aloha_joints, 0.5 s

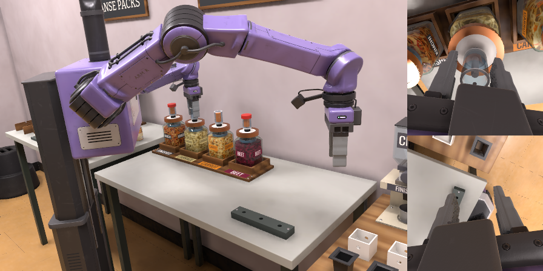R joints 128 26 19 65 -10 -82 44, 616 -360 261, 0 0 -100, -28 -96 0, 51. L joints 143 121 47 125 -56 -137 79, 330 471 193, 0 0 -100, 28 -96 0, 48. Torso joints 799. Base. Camera 264 -1122 593, 6 95 -30, 99 -9 -9
[2.491, 2.106, 0.816, 2.183, -0.975, -2.391, 1.386, 0.51, 2.240, 0.463, 0.327, 1.130, -0.174, -1.431, 0.773, 0.54, 0.799, 0.000, 0.000, 0.000]

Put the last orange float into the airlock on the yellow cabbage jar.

[2.486, 2.097, 0.822, 2.182, -0.964, -2.392, 1.392, 0.51, 2.240, 0.461, 0.328, 1.131, -0.174, -1.432, 0.774, 0.54, 0.800, 0.000, 0.000, 0.000]
